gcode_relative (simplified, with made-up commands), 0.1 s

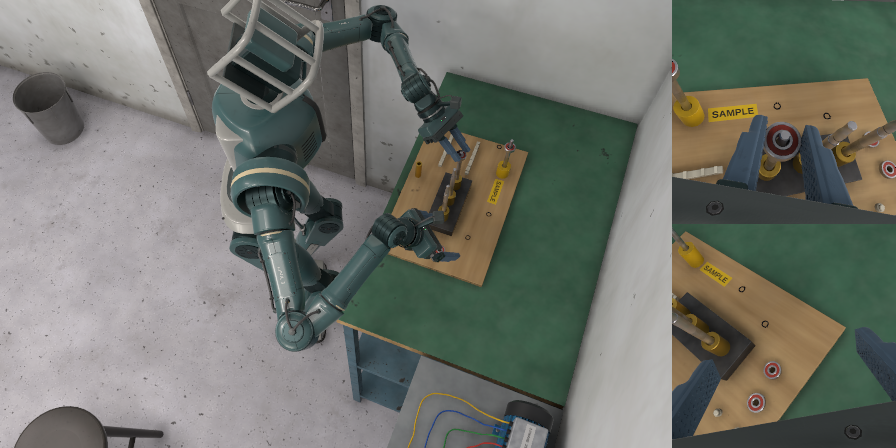R 452 -258 199, 63 30 -72, 44 -90 0, 110. L 516 -7 195, 57 -51 -65, -67 -74 -1, 28. Base. Camera 291 -1004 1601, -6 49 -87, 100 2 -6

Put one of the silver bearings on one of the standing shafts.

T1 G91 G1 X-0.5 Y2.2 Z-4.0 A0.2 B-0.3 C0.0 S110.0
T2 G91 G1 X0.0 Y0.0 Z0.0 A0.0 B0.0 C0.0 S0.0
